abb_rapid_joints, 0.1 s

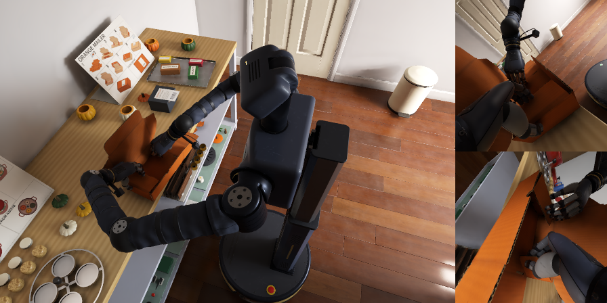R joints 50 40 -76 106 28 -48 -1, 555 -99 883, 47 -21 -86, 40 91 0, 0, tips 16 42 123, 21 55 127, 4 52 124, -12 48 121, -27 48 109. L joints 76 28 -94 61 131 -66 -88, 572 84 922, -3 -14 -99, 27 95 -14, 56, tips 15 -11 125, 21 -82 126, 4 -81 125, -12 -82 122, -28 -84 110. Torso joints 758. Base. Camera -7 539 1951, 20 -55 -81, -95 -30 -3
T_ROB_R: MoveAbsJ [50.3,40.4,-75.9,105.7,27.8,-47.8,-1.1], vmax, fine, tool0;
T_ROB_R: g_MoveTo 0.0;
T_ROB_R: Set_thumb [15.7,42.2,123.4];
T_ROB_R: Set_index [21.0,54.8,126.7];
T_ROB_R: Set_middle [3.7,51.8,123.6];
T_ROB_R: Set_ring [-12.4,48.3,120.7];
T_ROB_R: Set_little [-27.1,48.2,108.8];
T_ROB_L: MoveAbsJ [76.2,27.7,-94.3,61.2,131.4,-65.5,-88.1], vmax, fine, tool0;
T_ROB_L: g_MoveTo 55.9;
T_ROB_L: Set_thumb [15.0,-10.5,124.5];
T_ROB_L: Set_index [21.0,-81.8,125.6];
T_ROB_L: Set_middle [4.0,-81.1,125.0];
T_ROB_L: Set_ring [-12.4,-82.5,121.6];
T_ROB_L: Set_little [-27.8,-84.1,109.5];
Set_torso [757.9];
Set_base [0.0,0.0,0.0];

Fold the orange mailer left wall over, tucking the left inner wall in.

T_ROB_R: MoveAbsJ [50.5,40.5,-75.9,105.6,28.2,-47.6,-1.3], vmax, fine, tool0;
T_ROB_R: Set_thumb [20.6,80.5,100.5];
T_ROB_R: Set_index [18.7,27.8,113.3];
T_ROB_R: Set_middle [4.6,43.4,119.2];
T_ROB_R: Set_ring [-11.6,43.6,118.8];
T_ROB_R: Set_little [-27.0,48.1,108.7];
T_ROB_L: MoveAbsJ [76.1,27.6,-94.5,61.4,131.1,-65.3,-87.7], vmax, fine, tool0;
T_ROB_L: g_MoveTo 55.2;
T_ROB_L: Set_thumb [14.8,-12.2,124.6];
T_ROB_L: Set_index [21.0,-81.8,125.7];
T_ROB_L: Set_middle [3.8,-81.6,125.5];
T_ROB_L: Set_ring [-12.3,-82.6,121.7];
T_ROB_L: Set_little [-27.0,-84.0,109.5];
